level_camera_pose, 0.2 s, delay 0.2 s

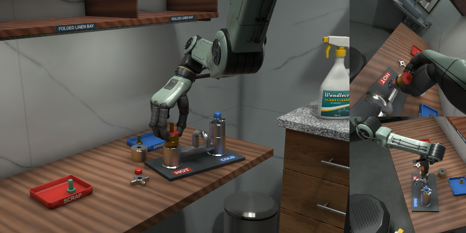R -14 404 1177, 0 100 0, -78 0 -62, 31, tips 19 30 148, 31 80 150, 8 80 150, -13 48 76. Camera 517, 0 29 96, 100 1 0
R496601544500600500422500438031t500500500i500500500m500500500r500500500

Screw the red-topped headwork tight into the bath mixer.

R497601544500600500400500497015t506545481i497477492m499477490r500501495
